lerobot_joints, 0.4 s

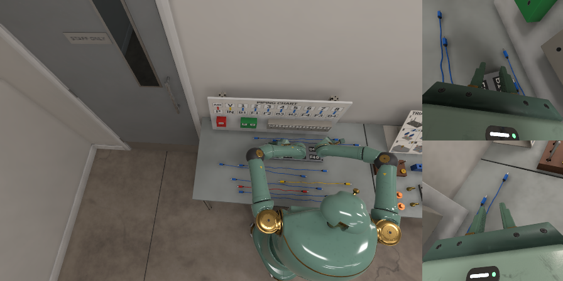R joints 106 14 -125 90 97 -111 -9, 578 -205 99, 44 -62 -65, -81 -59 1, 31. L joints 99 16 -116 92 107 -131 10, 541 197 97, 35 68 -64, 89 -45 0, 31. Torso joints 321. Base. Camera -49 387 1520, 39 11 -91, 9 -99 -8
{"right_j1.pos": 105.8, "right_j2.pos": 14.3, "right_j3.pos": -125.2, "right_j4.pos": 89.9, "right_j5.pos": 96.5, "right_j6.pos": -110.7, "right_j7.pos": -8.6, "right_grip.pos": 28, "left_j1.pos": 98.9, "left_j2.pos": 15.6, "left_j3.pos": -115.7, "left_j4.pos": 91.6, "left_j5.pos": 107.0, "left_j6.pos": -131.4, "left_j7.pos": 10.1, "left_grip.pos": 28, "t1.pos": 320.6, "forward.pos": 0.0, "left.pos": 0.0, "turn_left.pos": 0.0}

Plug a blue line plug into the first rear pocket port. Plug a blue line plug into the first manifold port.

{"right_j1.pos": 97.6, "right_j2.pos": 10.2, "right_j3.pos": -123.7, "right_j4.pos": 75.1, "right_j5.pos": 88.6, "right_j6.pos": -104.0, "right_j7.pos": -17.3, "right_grip.pos": 28, "left_j1.pos": 98.8, "left_j2.pos": 15.6, "left_j3.pos": -115.7, "left_j4.pos": 91.6, "left_j5.pos": 106.9, "left_j6.pos": -131.3, "left_j7.pos": 10.1, "left_grip.pos": 28, "t1.pos": 321.2, "forward.pos": 0.0, "left.pos": 0.0, "turn_left.pos": 0.0}
